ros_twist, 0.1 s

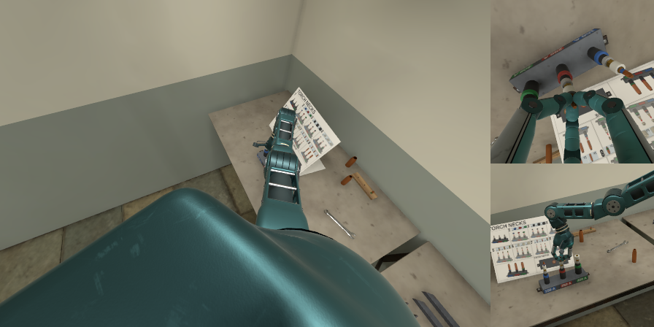R 513 332 154, 25 7 -96, 92 29 26, 3, tips 0 -8 152, 9 5 152, -9 5 153. Base. Camera 74 53 867, 34 40 -85, 76 -65 0

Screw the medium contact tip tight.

twist: {linear: {x: 0.003, y: 0.000, z: -0.002}, angular: {x: -0.02, y: 0.01, z: -2.11}}
gripper: {position: 0.000}
thumb: {thumb_x: 0.000, thumb_y: 0.000, thumb_z: 0.000}
index: {index_x: 0.000, index_y: 0.000, index_z: 0.000}
middle: {middle_x: 0.000, middle_y: 0.000, middle_z: 0.000}
cmd_vel: {linear: {x: 0.000, y: 0.000}, angular: {z: 0.00}}
